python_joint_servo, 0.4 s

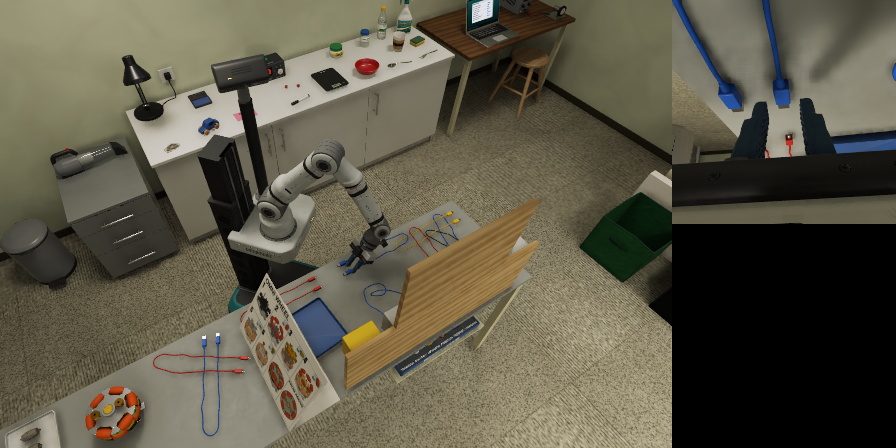R joints -1 32 120 -31 56 155, 429 -90 37, -37 -43 -82, 77 -64 0, 28. Torso joints 420. Base. Camera 675 -973 1481, -21 59 -78, 95 33 -1
arm.servo_j([-0.014, 0.555, 2.098, -0.540, 0.986, 2.700])
arm.gripper.move(0.028)
torso.move(0.420)
base.move(0.000, 0.000, 0.000)

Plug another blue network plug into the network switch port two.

arm.servo_j([-0.012, 0.584, 2.105, -0.554, 0.952, 2.722])
